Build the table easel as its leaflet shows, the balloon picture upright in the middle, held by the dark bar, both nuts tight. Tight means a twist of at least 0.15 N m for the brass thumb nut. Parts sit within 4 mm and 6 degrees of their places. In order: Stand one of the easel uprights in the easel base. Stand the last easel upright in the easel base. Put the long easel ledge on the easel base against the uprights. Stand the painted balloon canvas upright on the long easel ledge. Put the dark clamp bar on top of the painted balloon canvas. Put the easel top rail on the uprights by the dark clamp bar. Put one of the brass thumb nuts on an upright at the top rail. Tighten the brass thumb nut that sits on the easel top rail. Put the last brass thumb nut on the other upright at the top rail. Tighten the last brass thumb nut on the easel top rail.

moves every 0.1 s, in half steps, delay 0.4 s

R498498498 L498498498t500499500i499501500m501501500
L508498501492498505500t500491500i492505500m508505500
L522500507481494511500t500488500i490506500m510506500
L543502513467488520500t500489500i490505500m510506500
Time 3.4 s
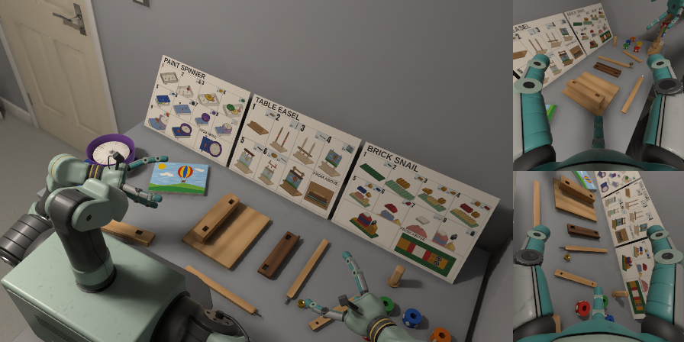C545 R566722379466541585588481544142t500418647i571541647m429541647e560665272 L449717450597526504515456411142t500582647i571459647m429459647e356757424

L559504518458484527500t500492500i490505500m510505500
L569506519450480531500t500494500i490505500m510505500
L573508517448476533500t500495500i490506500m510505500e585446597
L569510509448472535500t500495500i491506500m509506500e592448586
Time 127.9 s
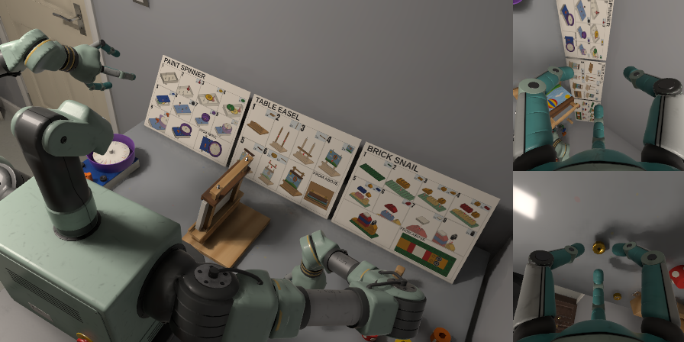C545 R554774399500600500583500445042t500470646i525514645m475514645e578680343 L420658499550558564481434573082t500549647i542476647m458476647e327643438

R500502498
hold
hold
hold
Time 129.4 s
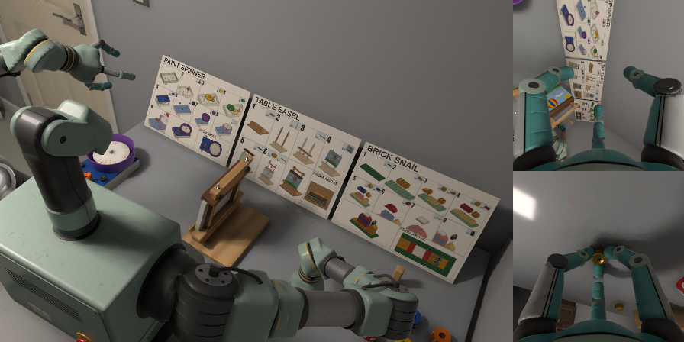C545 R554779399500600500583500445019t500483647i516509647m484509647e577683344 L420658499550558564481434573082t500549647i542476647m458476647e327643438

R500480498
R500462500
R496444504500498500500
R493430513500492500500
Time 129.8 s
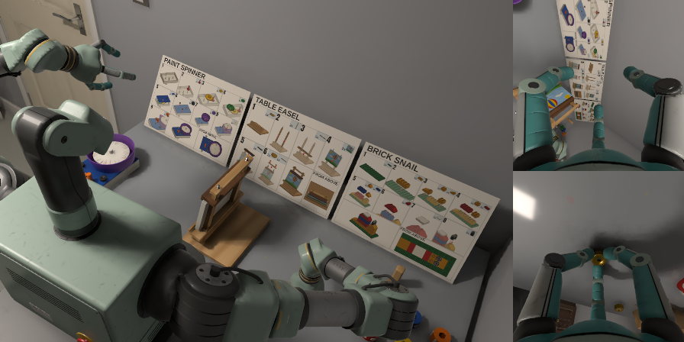C545 R554780399500600500583500445017t500484645i515508646m485508645e577683344 L420658499550558564481434573082t500549647i542476647m458476647e327643438

R482418531502480502500
R471408554502466504500
R459406575504454506500
R452406585504448506500
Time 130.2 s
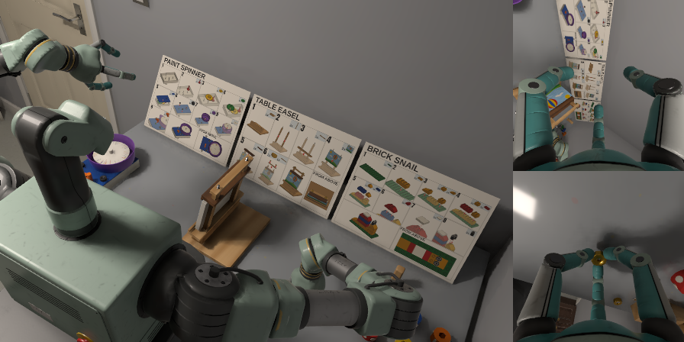C545 R554772400500600500584500446017t500484645i515508646m485508645e578679343 L420658499550558564481434573082t500549647i542476647m458476647e327643438

R448408592506444506500
R448406594506444506500
R448406592506444506500
R448406592508444505500
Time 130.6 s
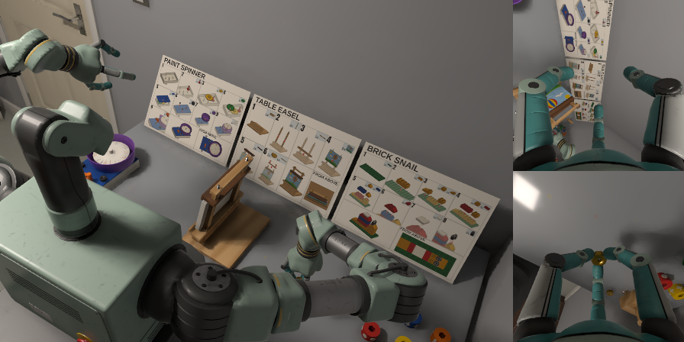C545 R548757411498600502594503466017t500484645i515508646m485508645e579672351 L420658499550558564481434573082t500549647i542476647m458476647e327643438

R450408591508444503500
R450408591510444503500i486492492m515494492
R450408591510444503500
R448408592510444503500
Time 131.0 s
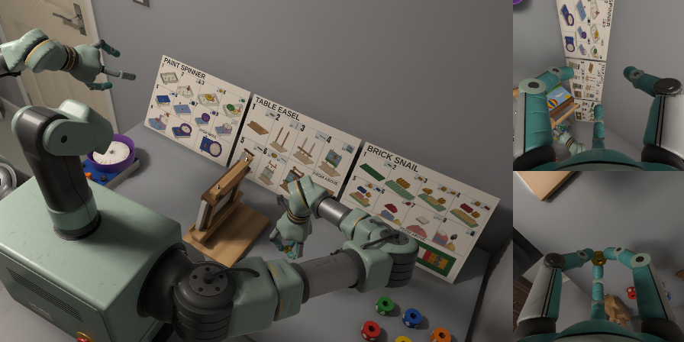C545 R539742427494600504600506498017t500484645i515508646m485508645e575663365 L420658499550558564481435573082t500549647i542476647m458476647e327643438

R448408592510444503500
R450408591510444501500
R450406591512444501500
R450406591514444501500
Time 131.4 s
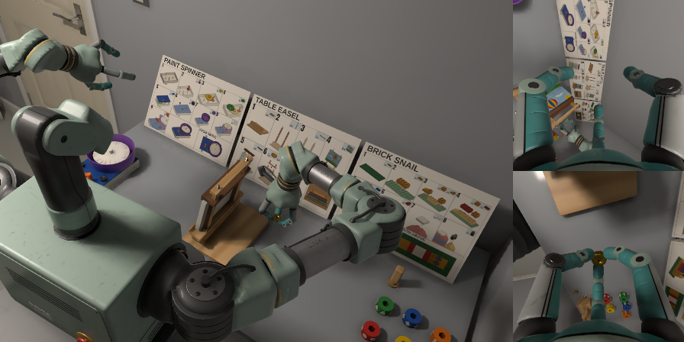C545 R531727443490599507595507531017t500484645i516508646m485508645e569655377 L420658499550558564481434573082t500549647i542476647m458476647e327643438

R450406590514444501500
R450412588514446501500
R453436579512452501500
R458466565510462501500i484494492m514493493
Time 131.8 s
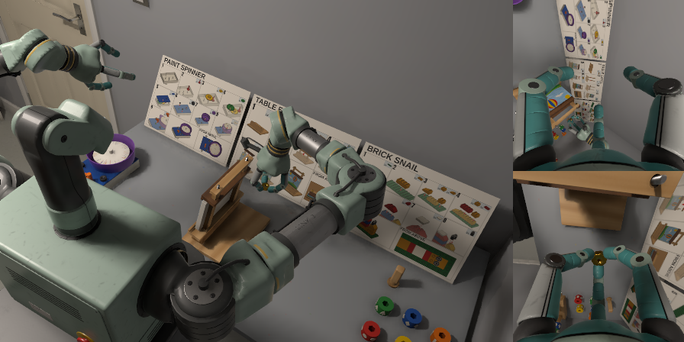C545 R522712459487599509580505560017t500484645i516508646m485509645e560646389 L420658499550558564481435573082t500549647i542476647m458476647e327643438

R473500542508476499500
R485518521
R494520504
hold
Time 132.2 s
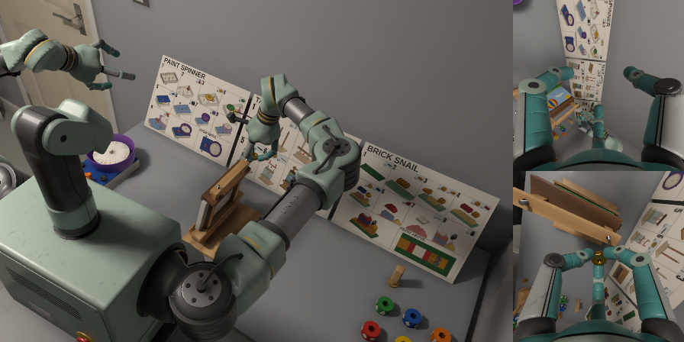C545 R514701473483598511560501580017t500484645i516508646m485509645e548640400 L420658499550558564481434573082t500549647i542476647m458476647e327643438

R500502496500500500500
hold
hold
hold
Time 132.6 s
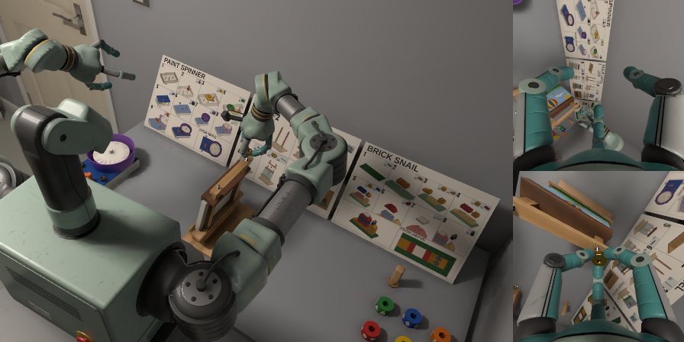C545 R511703476483598512556499583017t500485645i515509646m485508646e546642402 L420658499550558564481434573082t500549647i542476647m458476647e327643438

R502500496
R502504494
R504508494498500500500
R502510494
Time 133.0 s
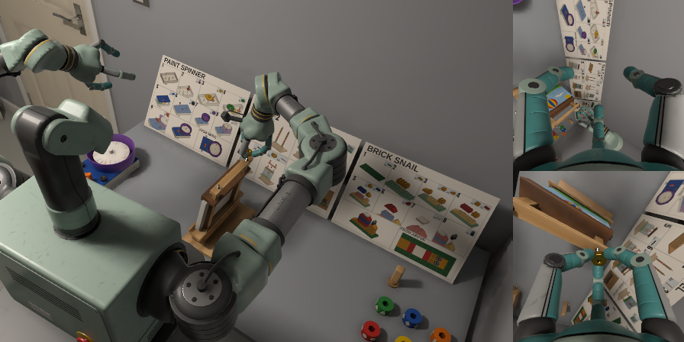C545 R511704476483598512555500583017t500485645i515509646m485508646e545642402 L420658499550558564481434573082t500549647i542476647m458476647e327643438

R500510496
R498512496t500509496i485492492m515494492
R498512496
R498512496
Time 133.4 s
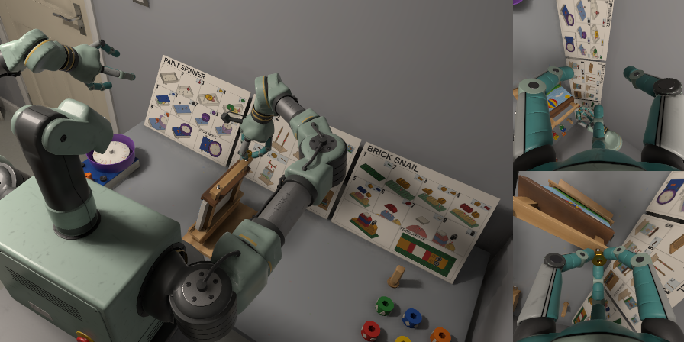C545 R512705476483598511555500583017t500485645i515509646m485508646e545643402 L420658499550558564481434573082t500549647i542476647m458476647e327643438

R498512498
R498512498
R500510498
R500496496
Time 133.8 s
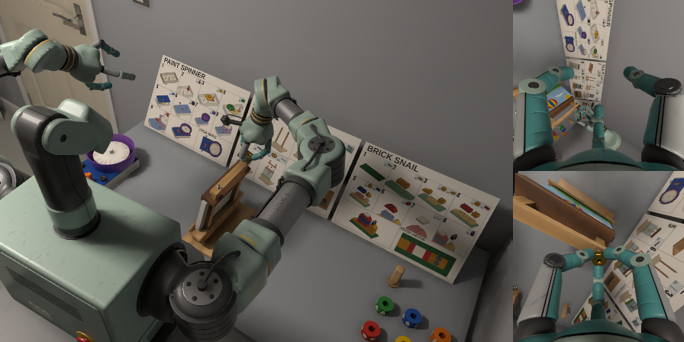C545 R511707476483598511556501583017t500484645i515508646m485509645e545644402 L420658499550558564481435573082t500549647i542476647m458476647e327643438

R502496496
hold
hold
hold
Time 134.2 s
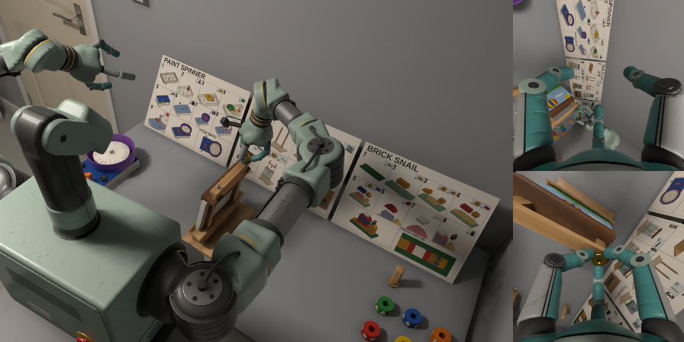C545 R511708476483598511556500583017t500484645i515508646m485508645e545645403 L420658499550558564481434573082t500549647i542476647m458476647e327643438

hold
R500498496492544505500
R500498496485586509500i484494492
R500498496479624513500
R500498496477634516500
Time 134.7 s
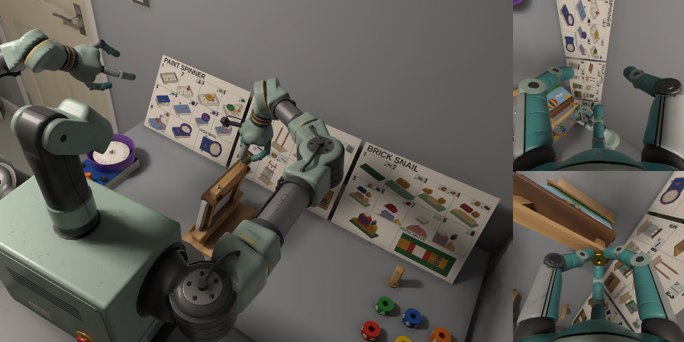C545 R511708476483598511556501583017t500484645i515508646m485508645e545645403 L420658499550558564481435573082t500549647i542476647m458476647e327643438

R500498496477636516500
R500498496475636516500
R500498496475636516500
R500498498477636516500
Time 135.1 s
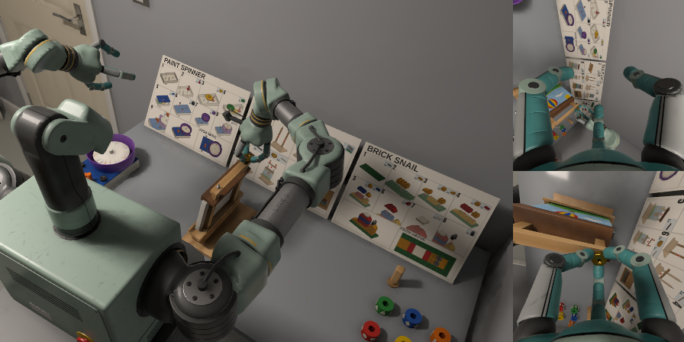C545 R511708476483598511587510549017t500484645i516508646m485509645e545646403 L420658499550558564481434573082t500549647i542476647m458476647e327643438

R502498498477636516500
R502498496477636516500
R502498496475638516500t500509496i483495491m514492492e494520504
R502498496475638516500
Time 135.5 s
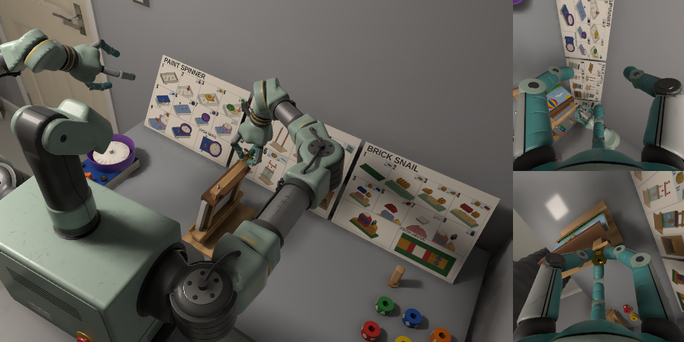C545 R511708476483598511594520472017t500484645i516508646m485509645e545647403 L420658499550558564481434573082t500549647i542476647m458476647e327643438

R502498496475638516500
R500498496475636516500
R500498496475636516500
R500498496477636516500
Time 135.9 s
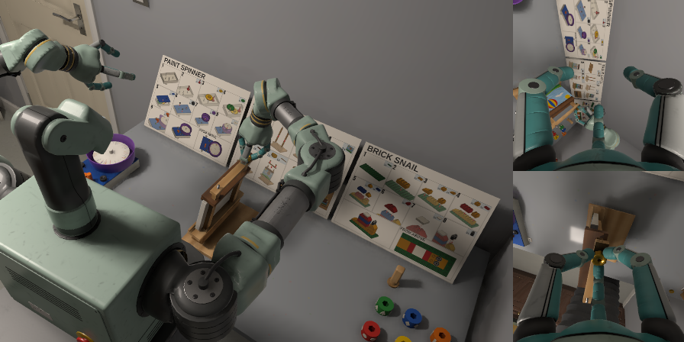C545 R511708476483598511544518412017t500484645i515508646m485508645e545649403 L420658499550558564481434573082t500549647i542476647m458476647e327643438

R502498496477636514500
R502498496475636516500
R502498496475636516500e490524507
R500498496475636516500
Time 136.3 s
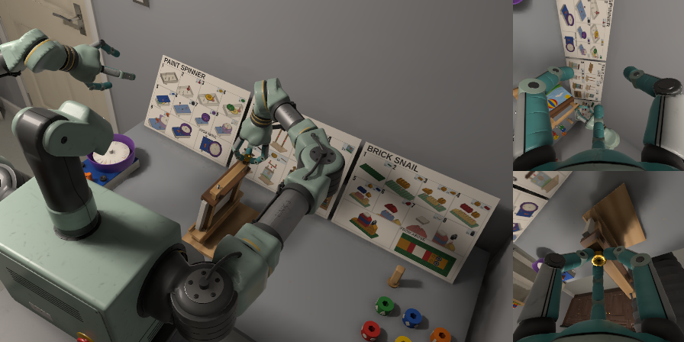C545 R511708476482598511467504406017t500484645i515508645m485508645e545652403 L420658499550558564481435573082t500549647i542476647m458476647e327643438

R500498496475636516500
R500498496475636516500
R502498494477638516500
R502500496477636514500
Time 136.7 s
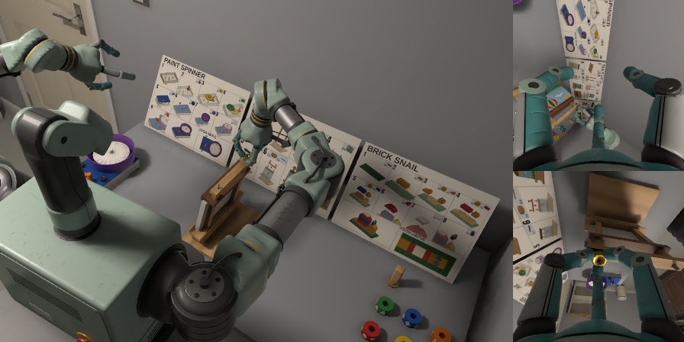C545 R511708476482598511410489457017t500484645i515508645m485508645e545655403 L420658499550558564481434573082t500549647i542476647m458476647e327643438

R502498494475636516500m515494492
R500498496475636516500
R500498496475638516500
R500498496477630514500
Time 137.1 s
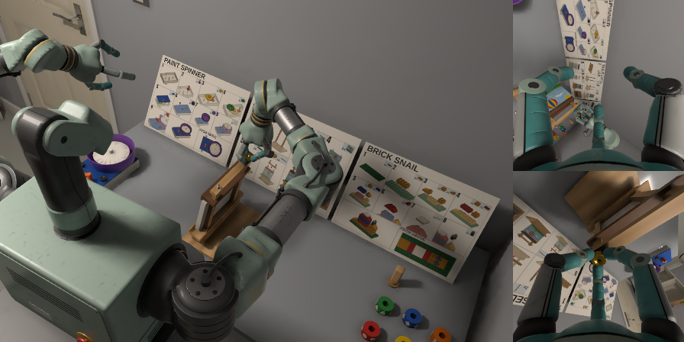C545 R511709476483598511409480535017t500484645i515508645m485508645e545658403 L420658499550558564481435573082t500549647i542476647m458476647e327643438

R500498496485592511500
R500498496492550507500
R500498496
hold
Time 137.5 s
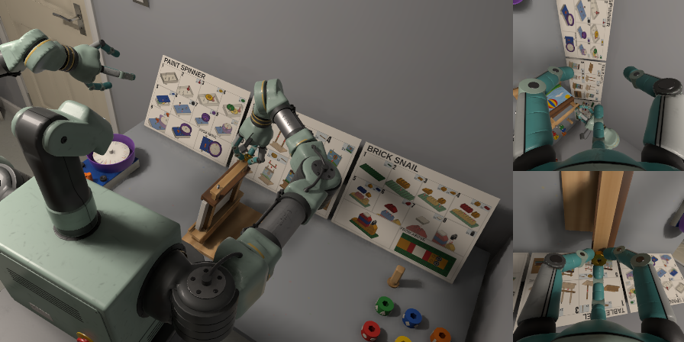C545 R511709476483598511463483591017t500484645i515508645m485508645e544661403 L420658499550558564481435573082t500549647i542476647m458476647e327643438

hold
hold
hold
Rt500506497i488495494m512495494
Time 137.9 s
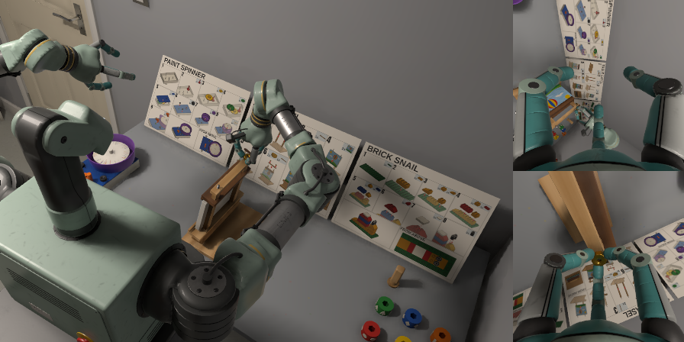C545 R511709476482598511494487599017t500484645i515508645m485508645e544663403 L420658499550558564481434573082t500549647i542476647m458476647e327643438

Rt500502499i496498498m504498498
Rt500499500i501500500m499500500
Rt500498500i502501500m498501500
Rt500497500i502502500m497502500
Rt500496500i503502500m497502500
hold
Rt500496500
Rt500497501i502501501m498501501
R500494496t500497501i502501501m498501501
R502492496500494500500
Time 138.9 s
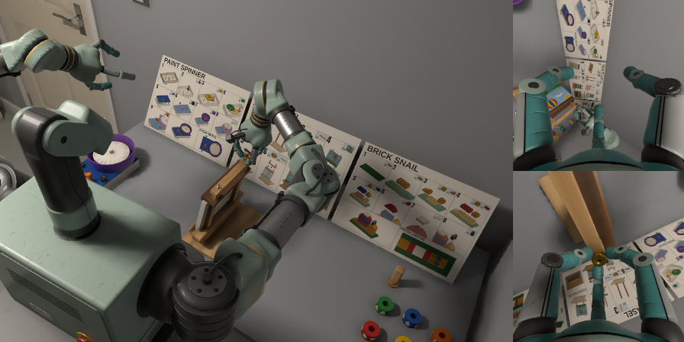C545 R511709476482598511493487599026t500480646i518510646m481510645e544663403 L420658499550558564481435573082t500549647i542476647m458476647e327643438

R502492498508458495500i501501500m499501500
R502494498515416491500t500499500e494490504
R500496496521384487500m500501500
R500498496523370484500
R500498496525368484500
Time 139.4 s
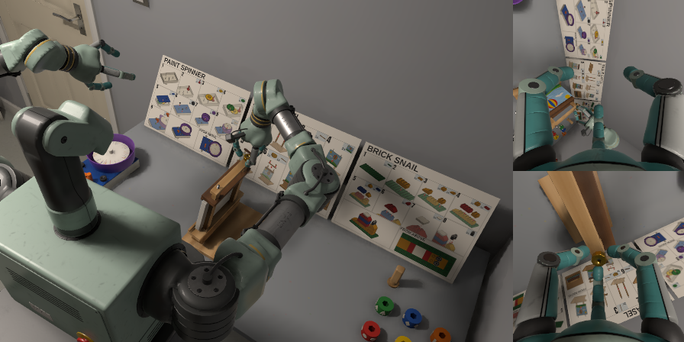C545 R511708476482598511492487599032t500476646i521512647m479512646e544662403 L420658499550558564481434573082t500549647i542476647m458476647e327643438

R502498496525366484500
R502496496525368484500
R502498496523368484500
R502498496523368484500
